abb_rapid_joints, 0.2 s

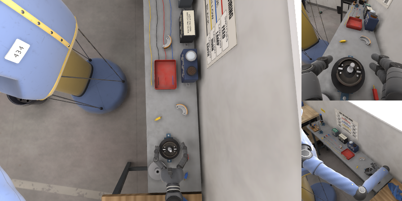R joints 68 51 -86 82 -64 40 93, 730 -235 84, -26 76 -60, 90 42 14, 110, tips 0 -67 177, 15 66 178, -15 65 178. Torso joints 796. Base. Camera 577 -102 1009, -3 8 -100, 94 33 0
MoveAbsJ [67.6,50.7,-86.2,82.3,-63.6,39.8,93.4], vmax, fine, tool0;
g_MoveTo 110.3;
Set_thumb [0.0,-67.2,176.9];
Set_index [15.2,66.3,178.1];
Set_middle [-15.2,64.9,178.3];
Set_torso [796.2];
Set_base [0.0,0.0,0.0];

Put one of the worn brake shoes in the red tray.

MoveAbsJ [66.6,49.9,-86.5,80.9,-63.0,39.7,92.3], vmax, fine, tool0;
g_MoveTo 100.7;
Set_thumb [0.0,-62.2,176.9];
Set_index [15.2,61.4,178.1];
Set_middle [-15.2,60.8,178.3];
Set_base [-0.1,0.2,0.0];
